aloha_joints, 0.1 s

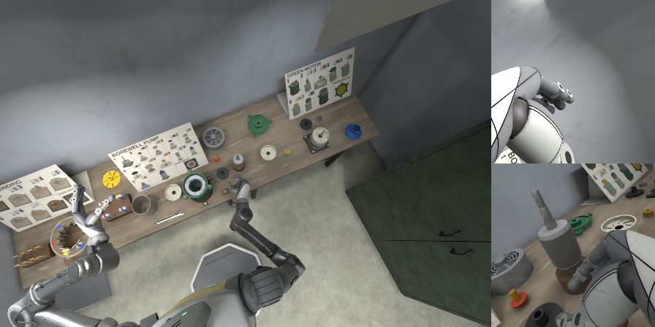R joints -11 23 -24 116 -35 -56 128, 543 -295 79, 75 34 -57, 41 -91 0, 18, tips 15 26 134, 17 73 135, 7 47 79, -11 44 71. L joints 52 64 -21 144 -163 86 -23, 587 178 553, 78 -62 7, -62 -78 1, 104, tips 9 10 133, 25 -112 135, 7 -113 135, -11 -113 131. Torso joints 813. Base. Camera 233 -250 1436, 26 -10 -96, -40 -92 -1
[0.903, 1.116, -0.359, 2.515, -2.853, 1.507, -0.396, 1.00, 0.009, 0.010, 0.133, 0.025, -0.112, 0.135, 0.007, -0.113, 0.135, -0.011, -0.113, 0.131, -0.186, 0.408, -0.427, 2.029, -0.608, -0.973, 2.233, 0.17, 0.015, 0.026, 0.134, 0.017, 0.073, 0.135, 0.007, 0.047, 0.079, -0.011, 0.044, 0.071, 0.813, 0.000, 0.000, 0.000]

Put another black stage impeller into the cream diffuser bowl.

[0.903, 1.117, -0.359, 2.515, -2.853, 1.506, -0.396, 1.00, 0.009, 0.010, 0.133, 0.025, -0.112, 0.135, 0.007, -0.113, 0.135, -0.011, -0.113, 0.131, -0.186, 0.408, -0.427, 2.029, -0.608, -0.973, 2.233, 0.20, 0.014, 0.025, 0.134, 0.016, 0.077, 0.136, 0.007, 0.047, 0.080, -0.011, 0.044, 0.071, 0.813, 0.000, 0.000, 0.000]
